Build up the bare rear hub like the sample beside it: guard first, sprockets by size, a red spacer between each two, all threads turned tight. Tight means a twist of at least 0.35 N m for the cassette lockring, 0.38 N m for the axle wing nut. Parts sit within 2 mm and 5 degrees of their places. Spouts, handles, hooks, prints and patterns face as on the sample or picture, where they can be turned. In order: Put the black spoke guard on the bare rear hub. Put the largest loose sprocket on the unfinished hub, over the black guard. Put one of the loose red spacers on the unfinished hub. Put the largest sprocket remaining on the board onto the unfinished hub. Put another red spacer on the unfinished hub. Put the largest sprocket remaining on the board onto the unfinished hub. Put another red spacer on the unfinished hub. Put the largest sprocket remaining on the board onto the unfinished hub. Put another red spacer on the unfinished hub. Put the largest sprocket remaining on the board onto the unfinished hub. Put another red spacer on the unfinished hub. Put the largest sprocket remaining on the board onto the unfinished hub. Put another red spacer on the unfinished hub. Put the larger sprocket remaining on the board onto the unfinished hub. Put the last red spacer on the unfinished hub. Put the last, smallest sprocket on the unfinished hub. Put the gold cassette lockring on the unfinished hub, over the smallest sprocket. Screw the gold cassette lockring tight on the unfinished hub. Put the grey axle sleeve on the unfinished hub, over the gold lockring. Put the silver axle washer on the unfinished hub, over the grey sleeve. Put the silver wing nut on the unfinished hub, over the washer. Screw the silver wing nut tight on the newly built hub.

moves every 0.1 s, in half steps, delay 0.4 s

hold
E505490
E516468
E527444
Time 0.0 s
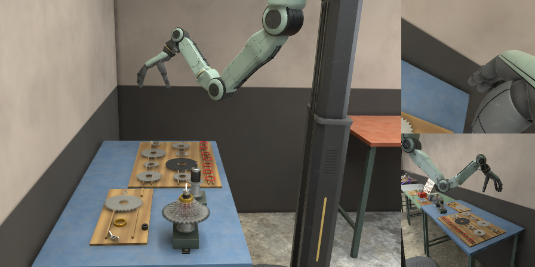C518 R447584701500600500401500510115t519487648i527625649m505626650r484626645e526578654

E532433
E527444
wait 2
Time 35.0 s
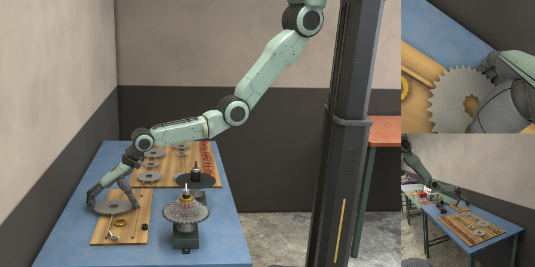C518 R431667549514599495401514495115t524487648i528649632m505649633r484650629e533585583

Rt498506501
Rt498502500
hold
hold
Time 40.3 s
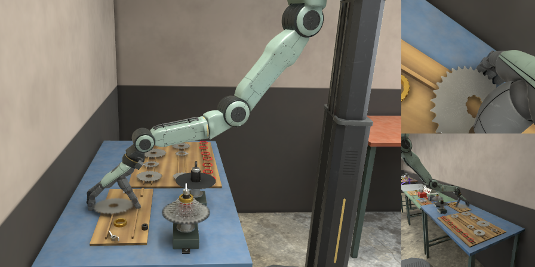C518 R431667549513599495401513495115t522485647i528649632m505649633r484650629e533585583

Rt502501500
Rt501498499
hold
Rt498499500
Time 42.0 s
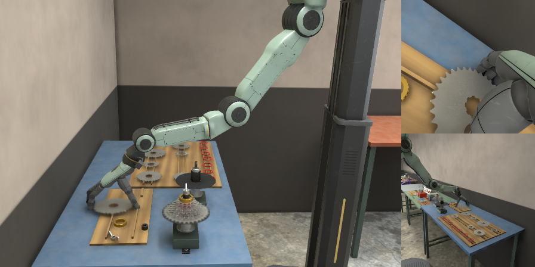C518 R431667549512599495401512495115t525486648i528649632m505649633r484650629e534586583

hold
hold
hold
Ri501497503m500498503
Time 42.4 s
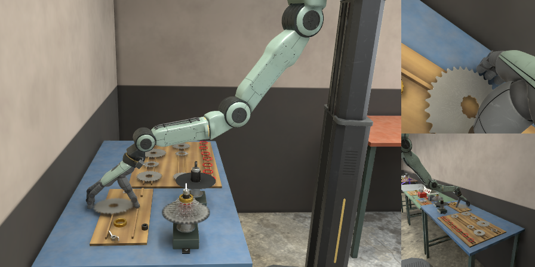C518 R430667551510599495401510495115t523485647i528649632m505649633r484650629e534586584

Ri502497503m499497503
Ri502493504m499496503
Ri504497503m497497503
Ri504492504m498492503
Ri504492504m500492503
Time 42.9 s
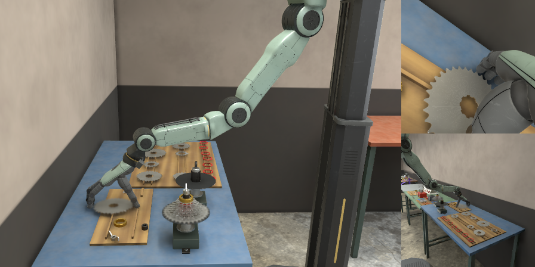C518 R430667551510599495401510495115t523486647i528648633m505649634r484650629e534586584

R500500500i504492503m502492502
Rt499500500i504492503m502492502
Rt498500500i504492503m502492502
Ri504492503m502492502
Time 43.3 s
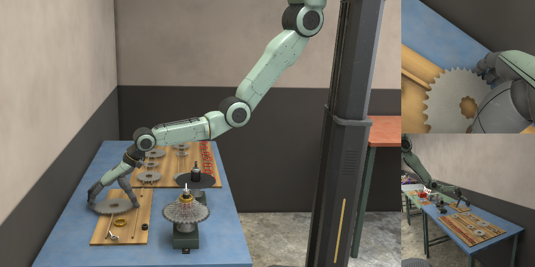C518 R430667551510599495401510495115t523486647i532643637m503644638r484650629e534586584

Rt499501500i503492502m502492501
Rt499500500i502492502m502492501
Ri500495502m501495501
Ri499501500m499501500
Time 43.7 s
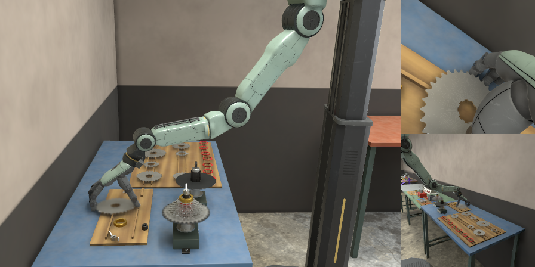C518 R430667551510599495401510495115t522483646i537634640m505635640r484650629e534586584

R500502500t501501500i499505498m499505499
R498502500t501500500i499505498m499506499r500501499
R496502500t501499499i500504498r500502498
R494498501t500498499i500503499m500504499r500502498
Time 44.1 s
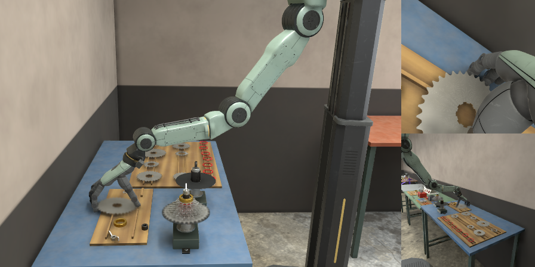C518 R430667551510599495401510495115t520482646i540626643m507626642r484650629e534586584

R494494501t500497498i500504497m500506497r500504497
R496484500t499490494i497511493m499512493r500505495
R496476498t499488492i493518489m499516491
R480476498497500506500t499485490i491517489m499516490
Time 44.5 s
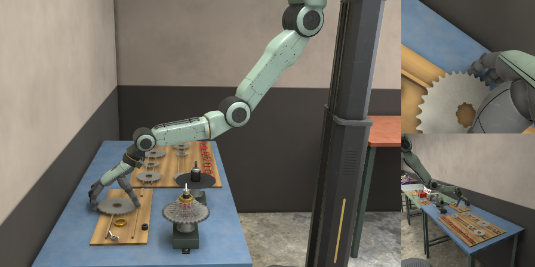C518 R430667551510599495401510495115t521482646i539631641m506630641r484651628e534586584

R462476498495498511500t498491493i492511493m500512494
R456480499495498513500t500496495i495505496m500506497
R458482498495498513500t500499498i497503498m500501500
R474488499t501499498i499501499m500499501
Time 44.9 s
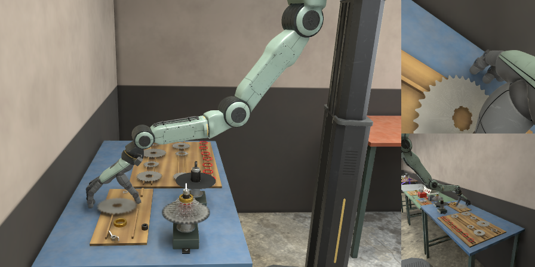C518 R428663551510599494401509495115t520471639i535646632m505646633r484656623e533586584

Ri499500501m500498502
Ri500498502m500498503
Ri500498503m500497503
Ri500497503m500497503
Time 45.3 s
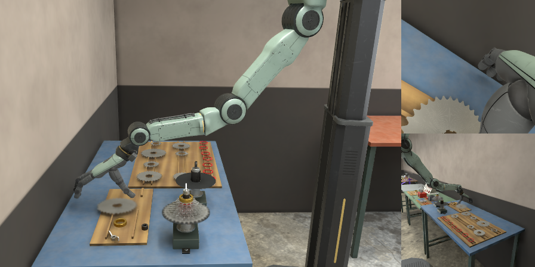C518 R420659551502600491400501494115t519464632i528654626m505654628r484656622e530583584

Ri500497503
Rt500501501i499497503m500498502
Rt500505505i497493507m499482505r500489506
Rt500512510i495484513m500434497r499447513
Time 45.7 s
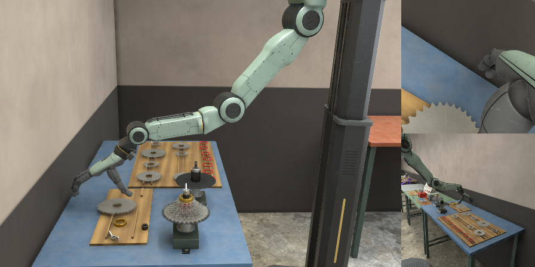C518 R419658551501600491400500494115t520463631i528653628m505651631r484656622e529582584

Rt500519513i494481514m502416476r501406488
Rt499517511i495482511m503429453r503410455
Rt500513507i497487506m504466460r501449450
Rt501506503m502490479r501485471
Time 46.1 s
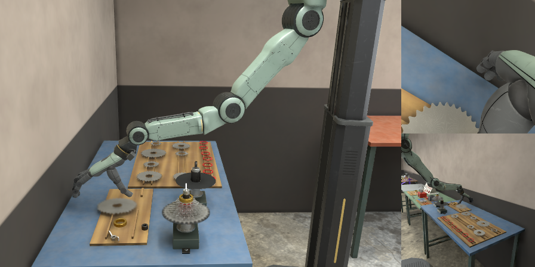C518 R419659551501600491400500494115t520464633i526649633m505645635r484654624e529582584

Rt501503501m500498494r501498492
Rt500501500r501499494
Rt499504501i500497501
R500502500500500502500t499507501i500494501
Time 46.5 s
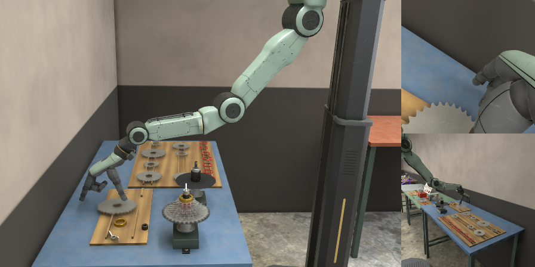C518 R419659551501600491400500494088t519484646i520628647m508555596r485551592e529582584

R502504500t500510501i500491501
Rt500511500i500490500
R502502502500502502500t500510500i500490500
Rt500510500i500490500
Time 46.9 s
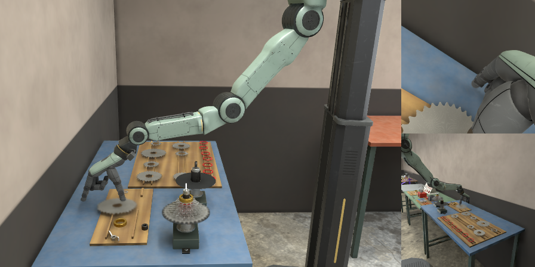C518 R419659551501600491400500494080t520489648i520623649m508553590r486549580e529583584

Rt500510500i500490500
R500502500500500502500t500510495i500489493
R500504500t501511488i501489488
R502504502t501509494i500495500m500500499
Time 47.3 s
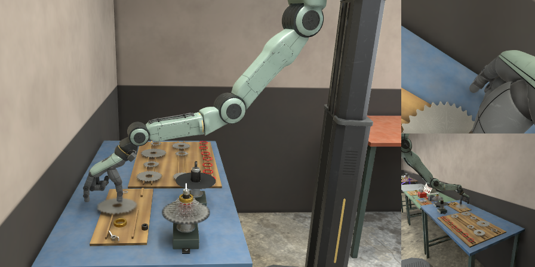C518 R419659551499600491400499494062t520501649i520611650m508553590r487548580e530583584

R502502502498500502500t501513503i501488501m500500496r500500497
R502506500t500498501i500499495m500500499r500500501
R500506500t500499492i500501492m500500501r500500501
R500506500t500497491i500505495
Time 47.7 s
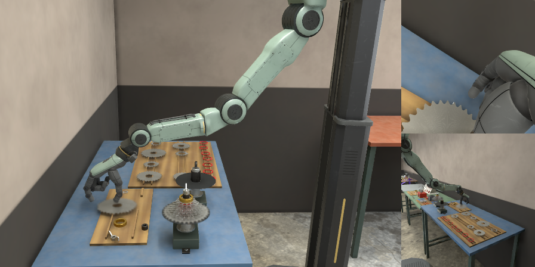C518 R419660551498600491400498495040t520515644i520596643m508553590r487548580e530584585

R500506500t500510496i501491500m500500499r500500498
R500504500t500499498i500500498m500500501r501500500
R500504500m500500501r500500501
R500504502m500500501r500500501
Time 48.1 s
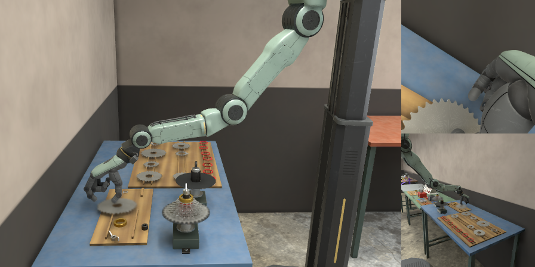C518 R419661551497600490400497495033t521520641i520591639m508553589r487548580e531584585

R500506502
R500510500
R500508500
R500504500
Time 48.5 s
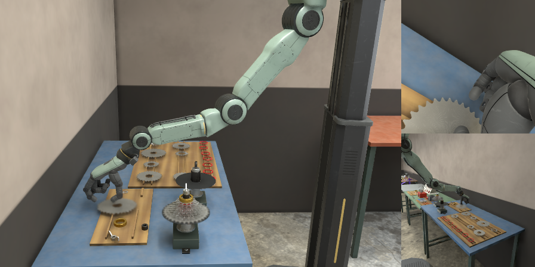C518 R419662551497600490400497495031t521521635i521591637m508553590r487548579e531584585

hold
hold
hold
R502510500
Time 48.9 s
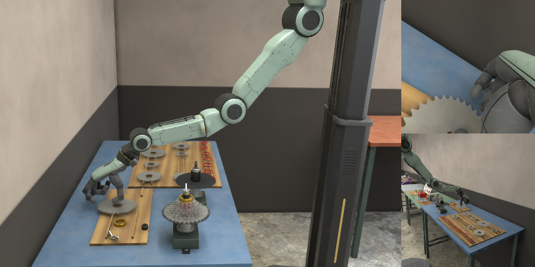C518 R419664551497600490400497495035t521519635i520593636m508553590r487548580e530583585

R502520500
R500520500
R500516500
R500508500
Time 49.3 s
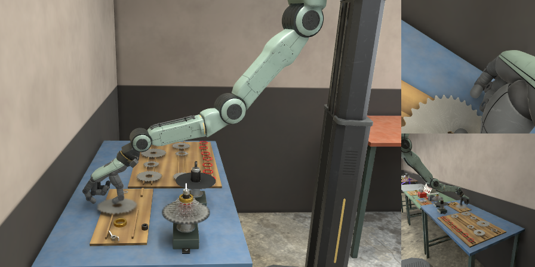C518 R419665551497600490400497495035t521519635i520593636m508553590r487548580e530583585

R500508500
hold
hold
Rt501503497i501498497
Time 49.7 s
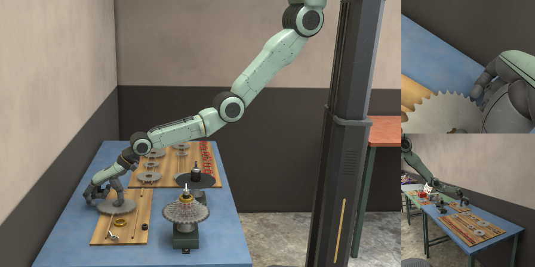C518 R419667551497600490400497495035t521519634i520593636m508553590r487548580e528582584

Rt501506494i501495494
Rt502509495i502492495
Rt499499501i501491497
Rt500499503i500500501
Rt500501502i500499500m500500497r500500498
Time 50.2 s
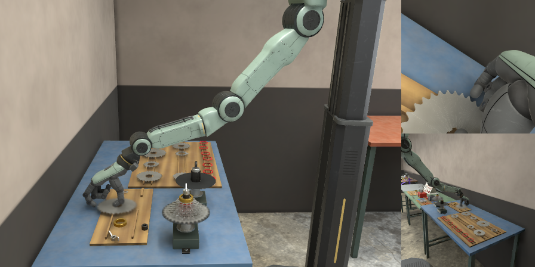C518 R419668551498600491400497495033t521520633i521592634m508553590r487548580e528581584

Rt500505500m500499496r500500496
Rt501506496i501497498
Rm500500496r500500497
Rr500501498
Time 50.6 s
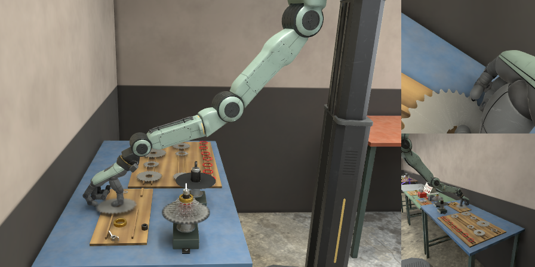C518 R419668551497600490400497495029t521521632i522587631m508553590r487548580e528581584

Rr500501498
R500500500
R500498500
R500496500
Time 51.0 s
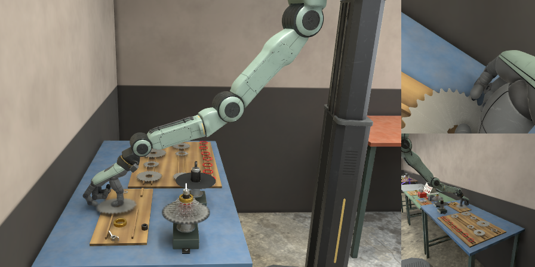C518 R419668551498600490400497495027t522524629i522588631m508552585r487549575e528582584

R500492500
R500488500
R500486500
R500482500t500504499i500495499
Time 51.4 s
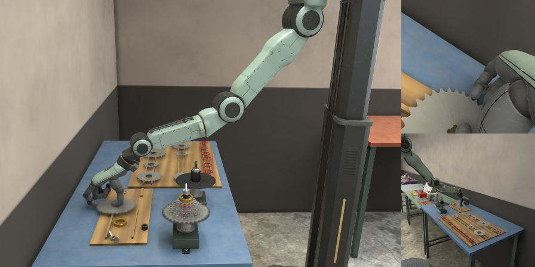C518 R419668551497600490400497495026t522525629i522588631m508552583r487549574e528582584

R500480500
hold
R500496500
R500498500
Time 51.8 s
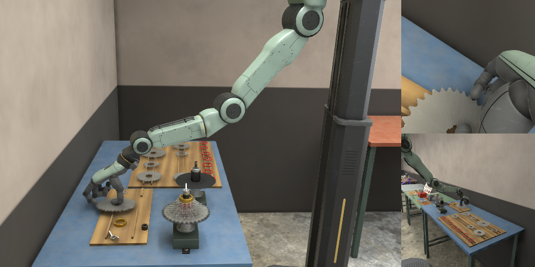C518 R419666551497600490400497495026t522525629i522588631m508552583r487549574e529583584

hold
R502498498502500500500
R511492487504500500500
R523486471506500499500
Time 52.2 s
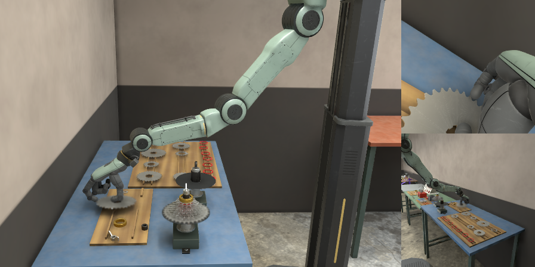C518 R419663551497600490400497495026t522525629i522588631m508552583r487549574e530584585

R534488460508500499500
R539496454510500499500
R537506452510500499500
R536518456510500499500
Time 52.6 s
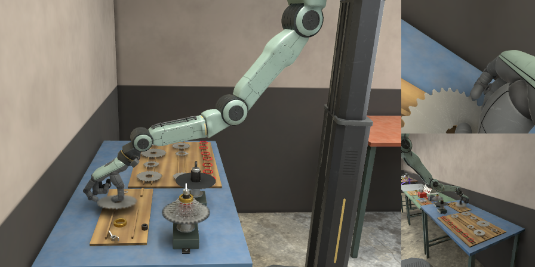C518 R421662549497600492400497495026t522525629i522588631m508552583r487549574e532584584

R523526471
R511526487
R504514498
hold
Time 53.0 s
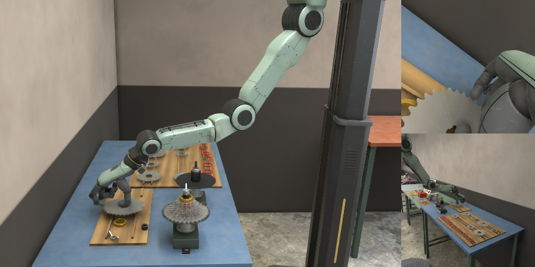C518 R429663539497600500400497495026t522525629i522588631m508552583r487549574e537587579

hold
R500500500
Rt500503499i500497499
Rt500501500i500499500
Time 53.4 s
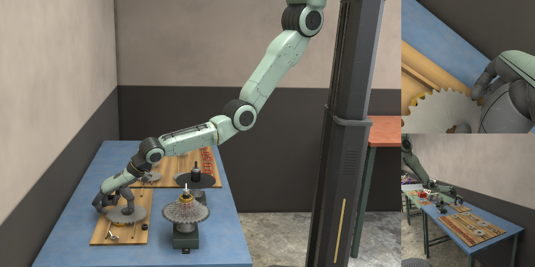C518 R432667537498600501400498494026t522525629i522588631m508552583r487549574e538587577

Rt500499500i500501500
hold
Rt500498500i500502500
hold
Rt499496502i499503502
Rt498496504i499504505m500500502r500499502
Rm500500504r500499504
Rt498499503m500500505r500499505
Rt499500502
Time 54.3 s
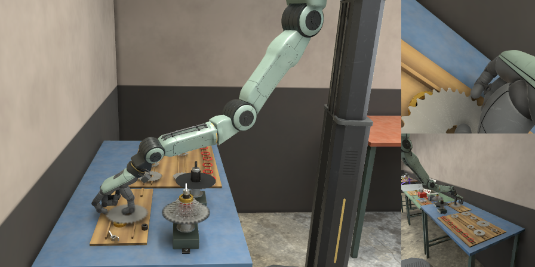C518 R432667537498600501400498494029t522523629i522590631m508552583r487549574e538587577

R504500500m500500502
R508498499t501500501r500500501
R506492501m500500501
R502484500
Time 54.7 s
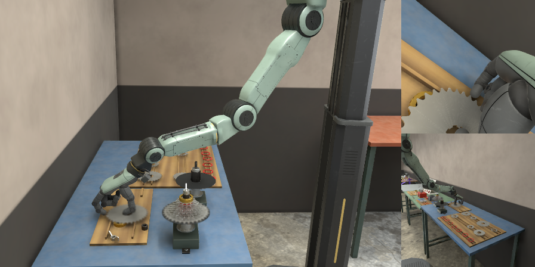C518 R432667537498600501400498494035t520519634i521593636m508552588r487548578e538587577

R500476500
R502472500
R514468503
R528470501
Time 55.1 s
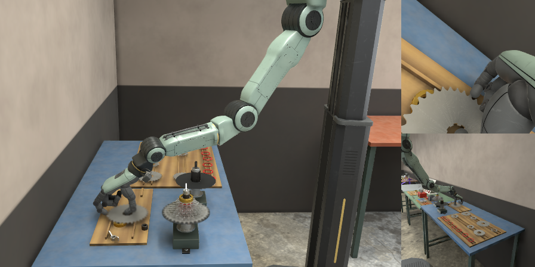C518 R433666537498600501400498494034t521519635i521593636m508552589r487548579e540588577

R520482502
R506494501
hold
hold
